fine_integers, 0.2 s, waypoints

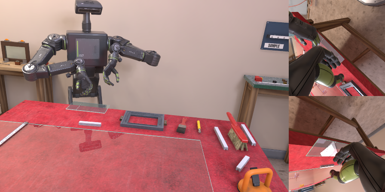R 439 -78 82, 94 -31 -13, 8 58 -81, 23, tips 15 28 124, 21 66 125, 4 66 125, -12 67 121, -28 69 109. L 423 135 125, 73 29 -62, 16 81 56, 23, tips 15 -28 124, 21 -66 125, 4 -65 125, -12 -67 122, -28 -69 109. Base. Camera 1880 -149 593, -89 30 -35, 29 95 7
43949,-7763,8154,-5631,17025,-9302,2297,1494,2790,12429,2102,6591,12510,415,6583,12504,-1245,6675,12142,-2769,6850,10915,42266,13484,12480,4839,22706,6231,2268,1516,-2787,12435,2089,-6567,12521,402,-6544,12502,-1209,-6677,12177,-2774,-6851,10936,0,0,0

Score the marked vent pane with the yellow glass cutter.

42082,-8064,7670,-6820,16068,-10603,2331,1540,2817,12400,2099,6655,12540,415,6575,12507,-1249,6738,12145,-2759,6836,10913,42311,11798,11570,7206,20529,6702,2275,1510,-2815,12496,2087,-6593,12527,402,-6565,12510,-1211,-6655,12179,-2762,-6782,10943,-35,-60,1
